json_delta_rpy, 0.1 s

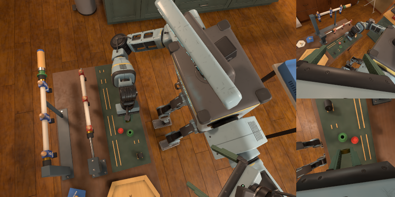R 388 -11 100, 10 34 -94, 99 -7 8, 26. L 253 291 557, 37 -65 -66, -83 -55 8, 110. Base. Camera 445 239 1075, -19 -32 -93, -95 31 9

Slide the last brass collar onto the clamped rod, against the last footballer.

{"right": {"position": {"x": 4.1, "y": -22.7, "z": 8.1}, "rotation": {"roll": -0.1, "pitch": -0.5, "yaw": 0.0}, "grip": 0.00}}
